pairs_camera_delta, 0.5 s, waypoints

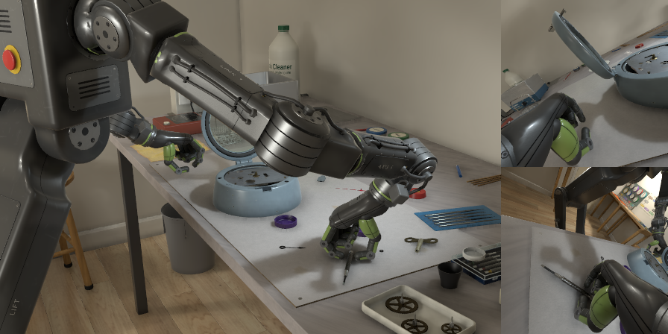R 185 175 1167, 3 95 30, -97 -5 25, 8, tips 18 31 106, 18 63 108, 6 44 74, -10 40 66, -21 39 59. L -149 9 1599, 40 87 29, -78 49 -39, 3, tips 17 -34 107, 18 -60 107, 6 -43 74, -10 -40 66, -21 -39 59. Base. Camera 554, -4 -94 -33

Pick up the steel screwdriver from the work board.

R: position x=+0 y=+4 z=+1 thumb thumb_x=+0 thumb_y=+1 thumb_z=+0 middle middle_x=+0 middle_y=+0 middle_z=+0 ring ring_x=+0 ring_y=+0 ring_z=-1 little little_x=-1 little_y=+0 little_z=-1 | L: position x=+0 y=+0 z=+0 grip=+1 thumb thumb_x=+0 thumb_y=+0 thumb_z=+0 index index_x=+0 index_y=+0 index_z=+0 middle middle_x=+0 middle_y=+0 middle_z=-1 ring ring_x=+0 ring_y=+0 ring_z=+0 little little_x=+0 little_y=+0 little_z=+0 | base forward=+0 left=+0 turn_left=+0.0
